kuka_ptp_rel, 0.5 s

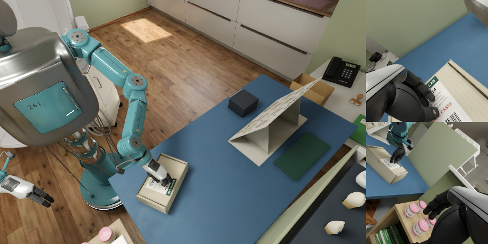R joints 57 64 -69 131 35 -52 48, 437 -180 182, 20 11 -97, 86 46 22, 58, tips 15 10 124, 21 83 126, 5 83 125. L joints 63 21 -70 67 26 -74 74, 619 191 80, -1 0 -100, -90 -44 1, 11, tips 16 -34 124, 21 -61 126, 4 -60 125. Torso joints 421. Base. Camera 980 73 898, -51 37 -77, 64 77 -6

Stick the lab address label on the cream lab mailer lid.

R: PTP_REL {A1 0.10, A2 -0.22, A3 -0.02, A4 -0.23, A5 0.12, A6 -0.07, A7 -0.12}
R: GRIP(57.7)
L: PTP_REL {A1 -0.57, A2 -0.20, A3 -0.21, A4 -0.56, A5 -0.44, A6 0.49, A7 0.07}
L: GRIP(70.7)
L: SET_thumb({thumb_x -0.1, thumb_y 27.1, thumb_z 0.2})
L: SET_index({index_x -1.0, index_y -38.3, index_z -4.6})
L: SET_middle({middle_x 0.0, middle_y -28.5, middle_z -0.5})
